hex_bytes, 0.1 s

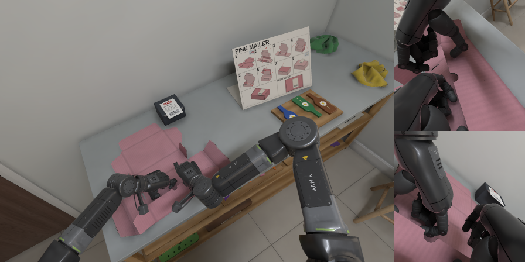R -113 774 373, -16 95 25, -52 -30 80, 28, tips 13 18 106, 16 77 107, 6 44 74, -10 40 66, -21 39 59. L -193 813 335, 1 100 2, -82 2 -57, 24, tips 15 -20 106, 16 -74 107, 6 -43 74, -10 -40 66, -21 -40 59. Base. Camera 1561, -6 78 62, 100 8 0

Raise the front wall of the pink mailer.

7F57E27798558047EE9DE7FF7DC82580081A8268008008008008008008008008007FB801804800800800B72800800800800800800800800800800800800800800800800800800
